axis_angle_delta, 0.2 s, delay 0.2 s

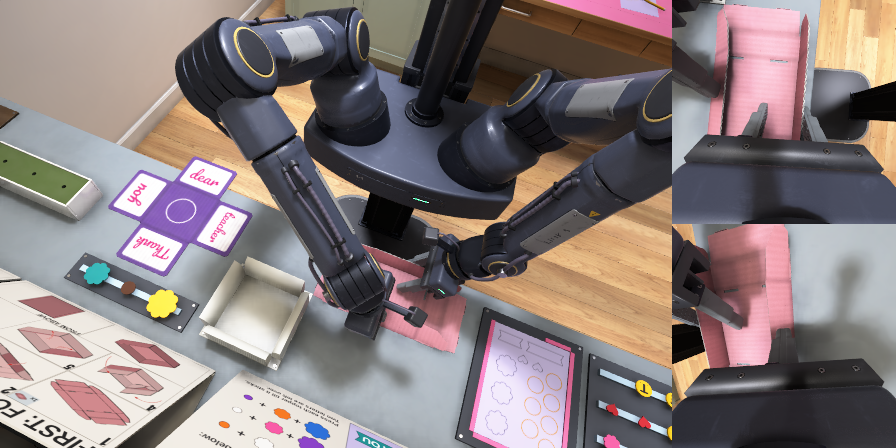R 425 60 27, -20 29 -94, 98 0 -20, 0. L 322 88 21, 4 -50 -86, -100 -1 -4, 46. Base. Camera 694 9 745, -50 -12 -86, -36 93 9

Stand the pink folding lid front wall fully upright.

right position: -0.3 -0.1 -0.8; rotation: 0.64 0.76 0.10 0.5
left position: -1.9 0.0 0.5; rotation: 0.01 -1.00 0.01 4.9; gripper: 4.6
base: 0.0 0.0 0.0
